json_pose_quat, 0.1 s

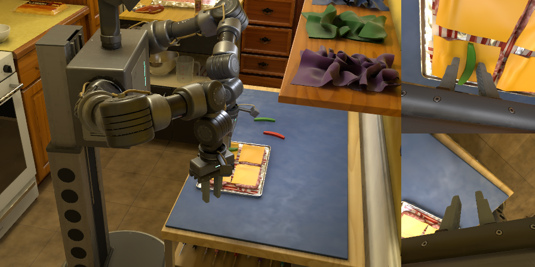R 401 -400 114, 0 0 -100, -76 -65 0, 26. L 426 -47 46, 0 0 -100, -13 -99 0, 30. Base. Camera 462 -1434 916, -8 86 -51, 100 10 1
{"right": {"position": [0.401, -0.400, 0.114], "rotation": [0.001, -0.909, 0.416, -0.002], "gripper": 0.026}, "left": {"position": [0.426, -0.047, 0.046], "rotation": [0.002, 0.998, -0.064, 0.000], "gripper": 0.030}, "base": [0.000, 0.000, 0.000]}

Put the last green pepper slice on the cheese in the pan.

{"right": {"position": [0.400, -0.400, 0.114]}, "left": {"position": [0.426, -0.046, 0.052], "rotation": [0.003, 0.998, -0.064, 0.001]}}
